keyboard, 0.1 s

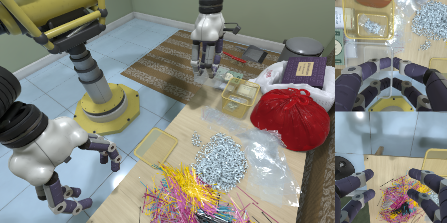R -256 491 159, 18 98 -9, 52 -2 85, 88, tips 30 -57 234, 29 57 235, -29 57 235, -29 -57 235. L 142 466 615, 2 98 -18, -51 -14 -85, 0, tips 30 11 233, 29 -10 233, -29 -10 233, -29 10 233. Camera 1080, -6 77 64, 100 7 0

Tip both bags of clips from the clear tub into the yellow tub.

R> a7 r4 s11 L> f23 w1 i3 l2
